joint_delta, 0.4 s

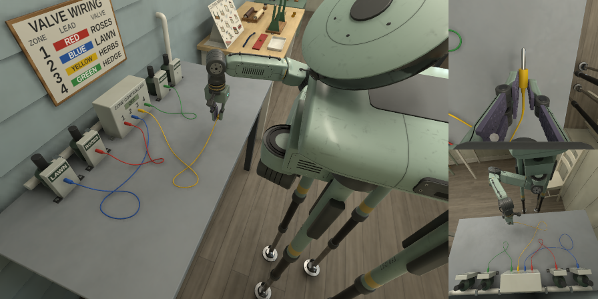R joints 104 105 -71 123 107 -99 112, 515 -261 107, -1 -11 -99, -100 1 1, 13. Torso joints 591. Base. Camera 257 487 726, 20 -66 -72, -95 -32 3

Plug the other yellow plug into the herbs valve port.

R500500499499500500500494 B499455494
